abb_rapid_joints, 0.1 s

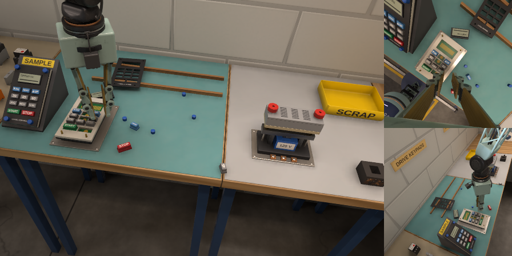R joints 15 28 129 2 24 -46, 577 -146 96, 0 1 -100, 49 -87 -1, 27. Torso joints 146. Camera -35 -448 669, 71 5 -70, 13 -99 6
MoveAbsJ [15.3,27.7,129.0,1.6,23.7,-46.0], vmax, fine, tool0;
g_MoveTo 27.4;
Set_torso [145.7];

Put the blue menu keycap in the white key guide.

MoveAbsJ [18.2,29.2,126.2,0.2,24.5,-65.2], vmax, fine, tool0;
